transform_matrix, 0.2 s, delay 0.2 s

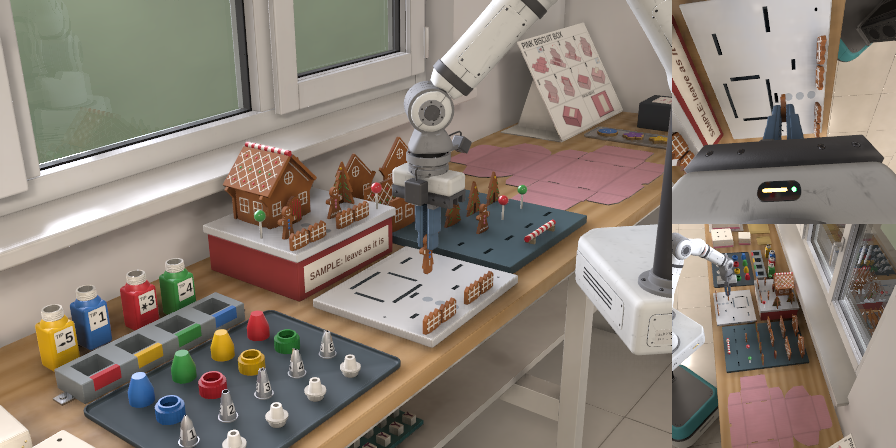R 82 487 118, 1 0 -100, -69 -73 0, 7. Base. Camera -1150 702 639, 93 -5 -36, -7 -100 -4
matrix: 0.728 -0.686 0.006 0.082 -0.686 -0.728 -0.001 0.487 0.006 -0.004 -1.000 0.118; gripper: 0.007
base: 0.000 0.000 0.000

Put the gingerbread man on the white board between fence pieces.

matrix: 0.734 -0.680 0.006 0.018 -0.680 -0.734 -0.001 0.518 0.005 -0.004 -1.000 0.096
